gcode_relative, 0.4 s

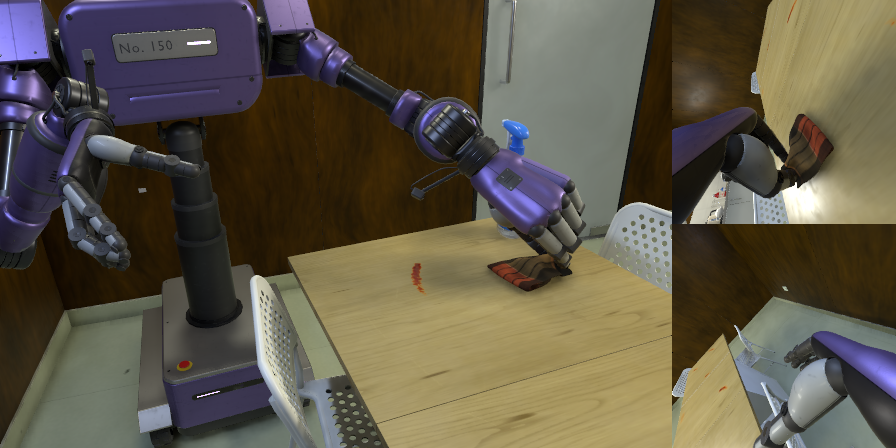R 757 -70 977, 55 74 -39, 64 -68 -37, 168, tips 26 -19 216, 37 182 218, 7 183 219, -22 184 213, -49 181 180. L 891 686 783, 0 61 -79, -100 -3 -2, 5, tips 27 -59 217, 27 -105 220, 11 -76 129, -18 -70 115, -37 -68 104. Camera 1632 -2 1272, -88 26 -40, 31 95 -6

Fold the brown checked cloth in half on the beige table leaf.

T2 G91 G1 X0.0 Y0.0 Z0.0 A0.0 B0.0 C0.0 S0.0
T2 M100 (thumb) -1.6 -6.4 0.4
T2 M100 (index) 0.8 9.1 -0.5
